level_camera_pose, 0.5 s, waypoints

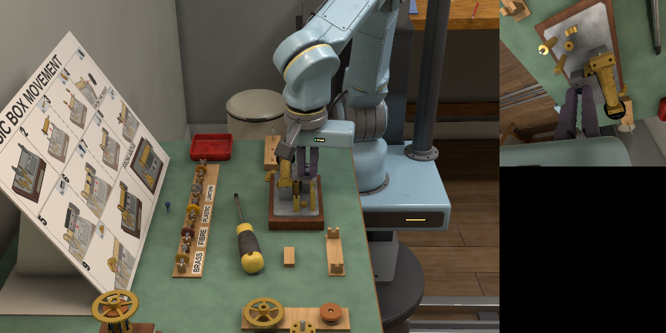R 73 575 923, 0 100 1, -98 0 20, 8. Base. Camera 641, -2 52 85, 100 4 0
R518644481500600501402500520008 B500500500

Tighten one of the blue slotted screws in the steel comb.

R518644479500600500429500430023
